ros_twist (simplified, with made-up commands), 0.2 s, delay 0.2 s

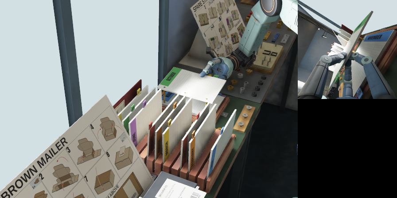R 485 6 93, 9 100 2, 1 2 -100, 0, tips 0 -10 147, 5 5 146, -5 5 145. Base. Camera -257 1131 894, 55 -62 -56, -74 -67 0

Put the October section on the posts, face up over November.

twist: {linear: {x: -0.007, y: 0.003, z: -0.015}, angular: {x: 0.00, y: 0.00, z: 0.00}}
gripper: {position: 0.027}
thumb: {thumb_x: 0.000, thumb_y: 0.000, thumb_z: 0.000}
index: {index_x: 0.000, index_y: 0.000, index_z: 0.000}
middle: {middle_x: 0.000, middle_y: 0.000, middle_z: 0.000}
cmd_vel: {linear: {x: 0.000, y: 0.000}, angular: {z: 0.00}}
